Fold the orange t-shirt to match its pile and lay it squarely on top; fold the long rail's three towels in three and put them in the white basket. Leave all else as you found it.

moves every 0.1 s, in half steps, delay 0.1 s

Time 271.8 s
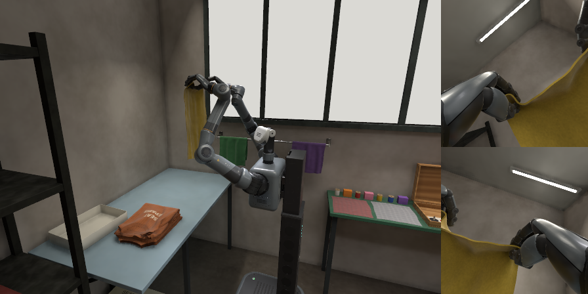C515 R477508652405530495469406515000t517543621i524557624m506557624r487553621e559588700 L456508608413534535531594486000t517457621i524443624m506443624r487448621e480592548

R484514519499500498500 L486514518499500498500
R475522529499498496500 L477522528499500496500
R471526535498498494500 L471526535498498494500
R466532539498498494500 L466532539496498495500
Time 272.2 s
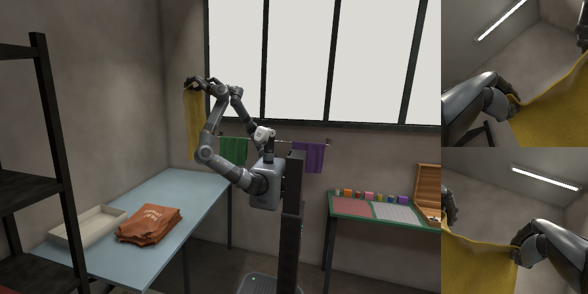C515 R474511655405532494468407515000t517543621i524557624m506557624r487553621e559590701 L453511611413536535532593485000t517457621i524443624m506443624r487448621e479593549

R463536542496500495500 L466534541496498495500
R463536542496500495500 L464536541498498494500
R463538542498498494500 L464538541498500494500
R464540541498498494500e508518514 L466538539498500494500
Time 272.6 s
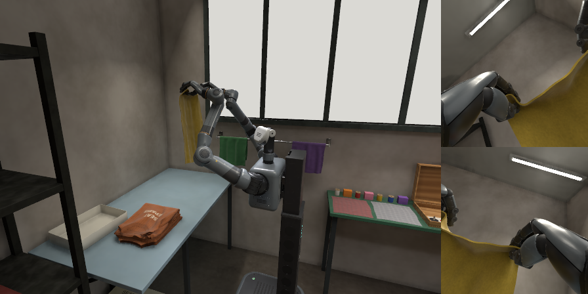C515 R466518664407535493464408517000t517543621i524557624m506557624r487553621e559595705 L445519620415540533537591484000t517457621i524443624m506443624r487448621e477597553

R466540541498498494500 L466540539498498494500
R466540539498498494500 L467542538498498494500
R466542539498498494500 L469542536498498494500
R465544537497500493500 L467544536498498494500e495516508
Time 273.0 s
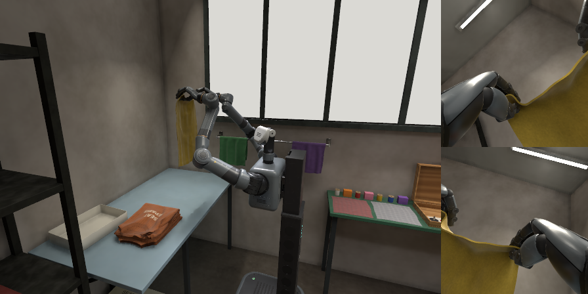C515 R458527673409539491459410518000t517543621i524557624m506557624r487553621e560600708 L438528629416545531541589482000t517457621i524443624m506443624r487448621e476601556

R465546537497500493500 L469544536498500494500
R466546534498498494500 L470544533498500494500
R469546536498498494500 L470546533496498495500
R471548535498498494500 L471548535496498495500
